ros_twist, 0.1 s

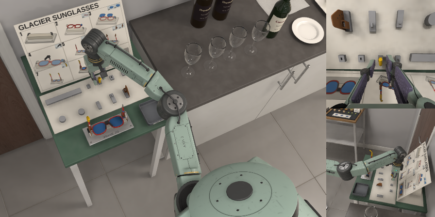R 881 -51 38, 0 0 -100, 18 98 0, 28. Camera 149 320 1372, 31 -34 -89, -61 -79 9

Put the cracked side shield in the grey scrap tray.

twist: {linear: {x: -0.033, y: 0.007, z: 0.026}, angular: {x: 0.00, y: 0.00, z: 0.00}}
gripper: {position: 0.028}
